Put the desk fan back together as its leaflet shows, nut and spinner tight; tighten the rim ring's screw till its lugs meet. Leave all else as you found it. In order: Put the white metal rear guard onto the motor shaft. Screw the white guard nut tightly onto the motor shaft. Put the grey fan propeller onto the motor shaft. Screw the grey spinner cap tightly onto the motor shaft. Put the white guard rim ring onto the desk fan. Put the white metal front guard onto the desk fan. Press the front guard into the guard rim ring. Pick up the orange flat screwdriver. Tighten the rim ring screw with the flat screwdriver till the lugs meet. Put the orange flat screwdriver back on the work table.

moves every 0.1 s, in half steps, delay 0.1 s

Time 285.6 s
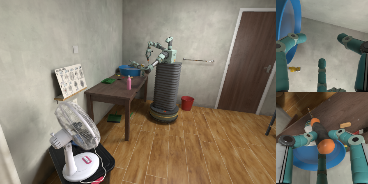C520 R543576925489599500404489474026t500481645i520511646m482511646e592525981 L469601889458497591440426470070t500543646i537478647m463479647e538606780

L506528489468510513500e491484495
L502528488469508511500e493486496
L499530486471506507500e492488498
L497526485474504507500e492488498
L495524484475502505500e494490499
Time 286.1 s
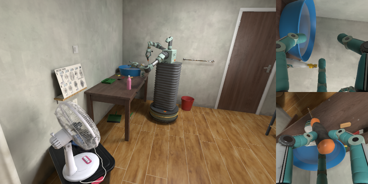C520 R543576925489599500404489474026t500481645i520511646m482511646e592525981 L469608887463514592444418490070t500543646i537478647m463479647e537603778

L497520485479500505500
L497518485482500504500
L498514487485500503500
L498510490488500501500e496498503
L499504493493500501500
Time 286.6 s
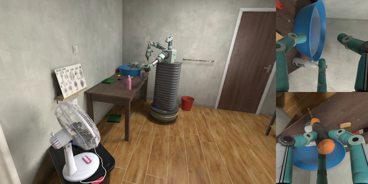C520 R543576925489599500404489474026t500481645i520511646m482511646e592525981 L468613883463524590447416501070t500543646i537478647m463479647e536600777

hold
L503500499497500501500
L502498501
hold
hold
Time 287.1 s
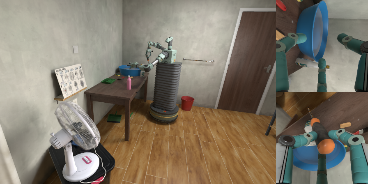C520 R543576925489599500404489474026t500481645i520511646m482511646e592525981 L468613883463526589447416502070t500543646i537478647m463479647e536601777

Rt501525485i457481466m542481465
Lt500501500i501500500m499499500
Lt500512501i511494501m489494501
Lt500537498i531482498m469482498
Lt500551489i546473489m454474489
Lt500548482i545474481m455474482
Rt501525486i457482466 Lt500531483i530483483m470482483
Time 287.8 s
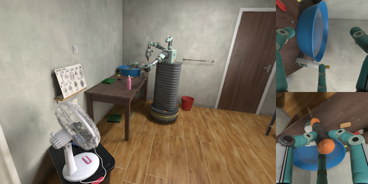C520 R543576925489599500404489474026t500481645i520511646m482511646e592525981 L468613883463526589447416502142t500587641i574457643m426458643e536601777

Lt500515489i515492489m485491489
Lt500507494
Lt500505494
hold
hold
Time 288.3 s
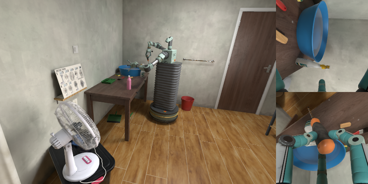C520 R543576925489599500404489474026t500481645i520512646m482511646e592525981 L468613883463526589447416502142t500608628i596445629m405445629e536601777

B496502500
Lt500501500 B489506500
B479511500
B470516500
B461520500
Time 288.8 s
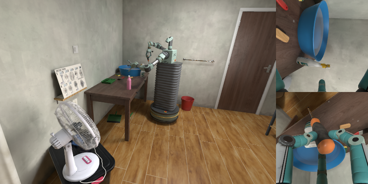C520 R546576921489599499404489474026t500481645i520512646m482511646e597525974 L471614878463527589446416503142t500609627i596445629m405445629e541600769

B453524500
B447527500
B444530499
B441531499
B439532500
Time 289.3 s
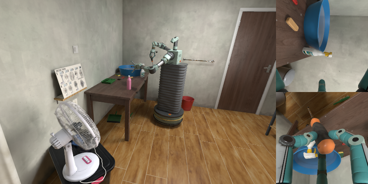C520 R564576895489599500404489474026t500481645i520512646m482511646e615525947 L488613853463526589447415503142t500609627i596445629m405445629e559601744

Rt501524486m542482465 B439531500
B441531500
B444529500
Rt501524486 B449526500
Rt501524486 B456523500
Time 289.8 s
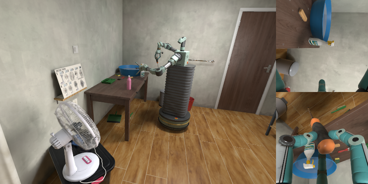C520 R584576865489599500404489474026t500481645i520512646m482511646e634525919 L508613823463526589447415502142t500609627i596445629m405445629e578601716

Rt501524486 L502498505 B464519500
Rt501524486 B472515500
Rt501524486 B481510500
Rt501524486 B490505500
Rt501524486 B497503500
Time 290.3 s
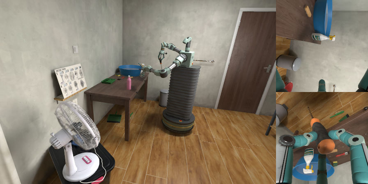C520 R594576850489599500404489474026t500481645i520512646m482511646e642525907 L518613808463526589447415502142t500609627i596445629m405445629e586601703

Rt501524487 B500505501
B500509503
B499514504
B499520506
B498525507
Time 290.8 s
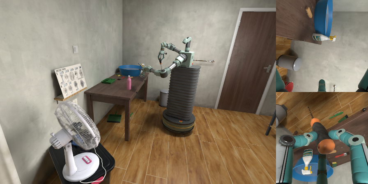C520 R591576847489599500404489474026t500481645i520512646m482511646e638525901 L516613804462526589447416502142t500609627i596445629m405445629e585601696

B498529509
Rt501524487 B497533510
Rt501524487 B497537511
Rt501524487 B497541512
Rt501524487 B497545513
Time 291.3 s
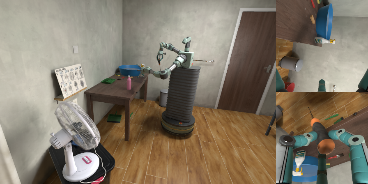C520 R582576827489599499405489470026t500481645i520512646m482511646e627525882 L509613781459526587446416500142t500609627i596445629m405445629e581601676

Rt501524487 B496549514
Rt501524487 B495552516
Rt501524487 B495555517
Rt501524486 B495557517
Rt501524486 B495560518
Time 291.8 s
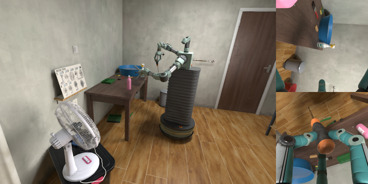C520 R570576795489599499407489465026t500481645i520512646m482511646e611525852 L499613746454526585447416497142t500609627i596445629m405445629e578601644

Rt501524487 B495562519
Rt501524487 B495564519
Rt501524487 B494566519
Rt501524487 B494567520
Rt501524487 B494568521
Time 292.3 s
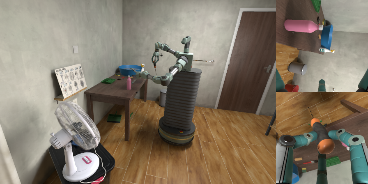C520 R557576756489599498410489458026t500481645i520512646m482511646e594525815 L490613702448526582447416493142t500609627i596445629m405445629e575601605

Rt501524487 B494568521
Rt501524487 B494568520
Rt501524487 B494568520
Rt501524487 B494568520
Rt501524487 B494567520
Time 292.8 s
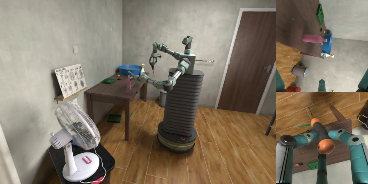C520 R546576712489599497413489452026t500481645i520512646m482511646e578525775 L483613653442526577448416489142t500609627i596445629m405445629e576601563

Rt501524487 B494566520
Rt501524487 B494564519
Rt501524487 B495562519
Rt501524487 B495560518
Rt501523487 B495558517
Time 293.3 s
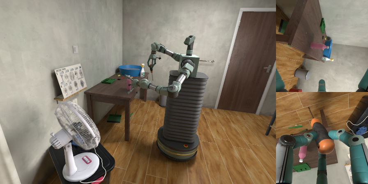C520 R539576671489599497417489445026t500481645i520512646m482511646e567525736 L481613607437526573448416486142t500609627i596445629m405445629e579601525

Rt501523487i457483466 B495555516
Rt502523487 B496552516
Rt502523487 B496549515
Rt502523487 B496545513
Rt502523487 B496541512
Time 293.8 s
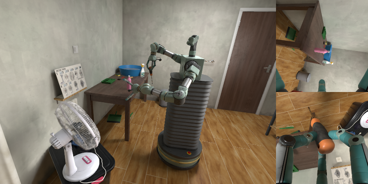C520 R536576639490599496420489441026t500481645i520512646m482511646e561525710 L481613573433526570449416483142t500609627i596445629m405445629e583601499

Rt502523487 B497538511
Rt502523487 B498534510
Rt502523487 B498529509
Rt502523487 B498524508
Rt502523487 B498520506
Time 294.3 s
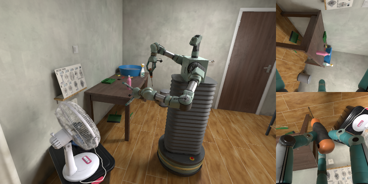C520 R534576614490599496422489438026t500481645i520512646m482511646e556525684 L482613545430526567450416481142t500609627i596445629m405445629e588601475

Rt502523487 B499515504
Rt502523487 B499510503
Rt502523487 B500505502
Rt502523487 B501503501
Rt502523487 B504506502
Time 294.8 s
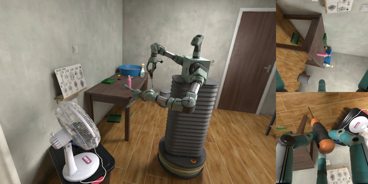C520 R534576607490599495423489437026t500481645i520512646m482511646e555525678 L483613537429526566450416480142t500609627i596445629m405445629e589601469

Rt502523487 B509512503
Rt502523487 B514519506
Rt502523487 B518526508
Rt502523487 B522533510
Rt502523487 B525538512
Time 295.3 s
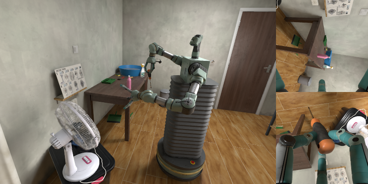C520 R527576596490599495425489435026t500481645i520512646m482511646e544525665 L477613526428526564451415479142t500609627i596445629m405445629e583601457

Rt502523487 B529543514
Rt502523487 B532547515
Rt502523487 B535552516
Rt502523487 B537555517
Rt502523487 B538558518
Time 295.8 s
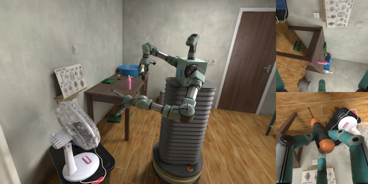C520 R509576566490599494428489431026t500481645i520512646m482511646e522525634 L463613493425526560452415477142t500609627i596445629m405445629e573601429

Rt502523487 B539559518
Rt502523487 B540560519
Rt502523487 B541561519
Rt502523487 B540561519
Rt502523487 B539559518
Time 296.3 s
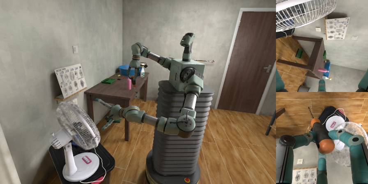C520 R488576526491599494433489426026t500481645i520512646m482511646e497525595 L448613450421526555454416473142t500609627i596445629m405445629e561601394

Rt502523487m542483465 B538556518
Rt502523487 B536553517
Rt502523487 B533550515
Rt502523487 B531546514
Rt502523487 B528541513
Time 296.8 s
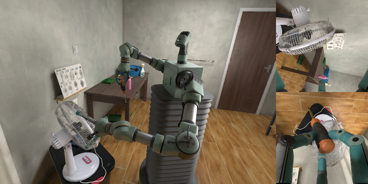C520 R473576492491599494437489423026t500481645i520512646m482511646e480525566 L437613413418526551455416471142t500609627i596445629m405445629e555601368

Rt502523487 B524535511
Rt502523487 B520529509
Rt502523487 B516523507
Rt502523487 B511517505
Rt502523487 B506510503
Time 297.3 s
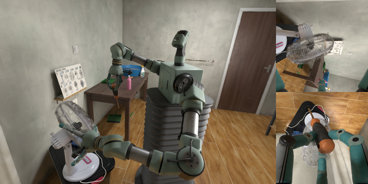C520 R464576467491599493441489420026t500481645i520512646m482511646e467525541 L431613387416526547456416469142t500609627i596445629m405445629e550601346

Rt502523487
Rt502523487
Rt502523487
Rt502523487
Rt502523487
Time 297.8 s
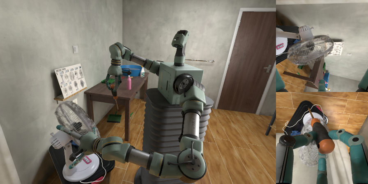C520 R464576466491599493441489420026t500481645i520512646m482511646e466525539 L431613386416526547457415469142t500609627i596445629m405445629e550601345

Rt502523487
Rt502523487
Rt502523487
Rt502522487
Rt502522487
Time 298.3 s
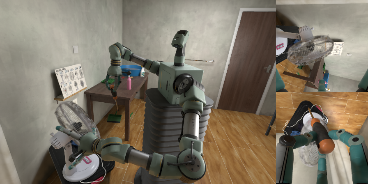C520 R463576465491599493441489420026t500481645i520512646m482511646e466525539 L430613385416526547457416469142t500609627i596445629m405445629e550601345

Rt502522487
Rt502522488
Rt502522488
Rt502522488 B502501500
Rt502522488 B509503500
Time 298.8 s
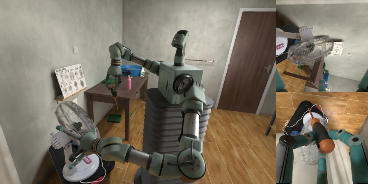C520 R463576465491599493441489420026t500481645i520512646m482511646e466525539 L430613385416526547457416469142t500609627i596445629m405445629e550601345

Rt502522488i456483466 B520507500
Rt502522488 B532511500
Rt502522488 B540514500
Rt502522488 B543515499
Rt502522488 B540515499
